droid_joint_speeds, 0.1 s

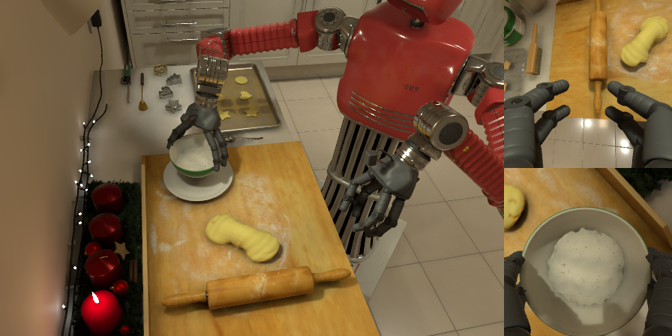R joints 71 59 -49 106 68 -93 125, 588 -352 113, 35 2 -93, 5 -100 0, 126, tips 19 -80 143, 18 75 145, -18 75 144, -18 -80 141. L joints 84 30 -47 101 61 -97 97, 639 118 249, 53 -24 -82, -69 -69 -24, 46, tips 18 31 147, 18 -31 147, -18 -31 147, -18 31 147. Torso joints 319. Camera 1186 181 899, -60 -35 -72, -55 83 6

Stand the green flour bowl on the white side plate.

[-0.14, 0.01, -0.05, 0.00, -0.10, 0.16, 0.01, 0.01, 0.000, 0.000, 0.000, 0.000, 0.000, 0.000, 0.000, 0.000, 0.000, 0.000, 0.000, 0.000, -0.01, 0.01, 0.00, 0.00, 0.00, 0.01, -0.01, 0.64, 0.000, 0.000, 0.000, 0.000, 0.000, 0.000, 0.000, 0.000, 0.000, 0.000, 0.000, 0.000, 0.001]
